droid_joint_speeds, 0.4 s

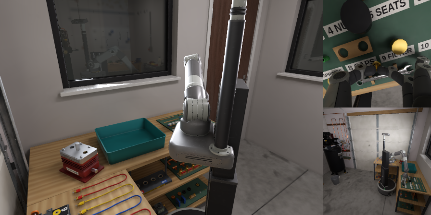R joints 78 56 -18 92 15 42 33, 49 -590 31, 0 0 -100, -89 -45 0, 2, tips 0 -15 157, 30 111 168, 0 10 160, -30 114 166. Torso joints 834. Base. Camera 9 858 753, 24 -90 -35, -97 -25 0

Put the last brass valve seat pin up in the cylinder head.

[-0.01, -0.02, -0.01, 0.02, 0.00, 0.01, 0.00, 1.00, 0.000, 0.000, 0.000, 0.000, -0.008, 0.005, 0.000, 0.000, 0.000, 0.000, -0.026, 0.015, 0.000, 0.000, 0.000, 0.000]
